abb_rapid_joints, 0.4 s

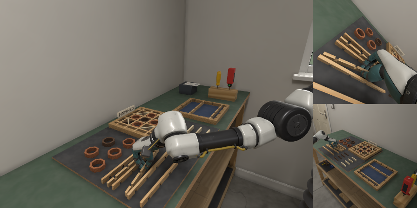R joints 49 -11 38 -41 -64 50, 674 -185 30, -3 -10 -99, 82 -56 3, 4, tips 13 40 124, 22 57 125, 4 61 126, -10 40 66, -21 39 60. Torso joints 396. Base. Camera 625 341 469, 0 -93 -36, -100 0 -2
MoveAbsJ [49.1,-11.3,38.2,-40.7,-63.7,50.2], vmax, fine, tool0;
g_MoveTo 3.8;
Set_thumb [13.1,40.1,123.7];
Set_index [22.0,56.6,125.4];
Set_middle [3.8,61.2,125.8];
Set_ring [-9.6,40.0,65.9];
Set_little [-20.7,38.8,59.8];
Set_torso [395.7];
Set_base [0.0,0.0,0.0];

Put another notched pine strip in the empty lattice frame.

MoveAbsJ [48.8,-11.3,39.6,-40.2,-64.4,49.2], vmax, fine, tool0;
g_MoveTo 0.0;
Set_thumb [15.8,53.9,118.8];
Set_index [20.8,48.7,122.6];
Set_middle [3.9,56.5,124.7];
Set_ring [-9.8,39.4,66.0];
Set_little [-21.3,38.8,59.8];
Set_base [0.0,0.2,0.0];
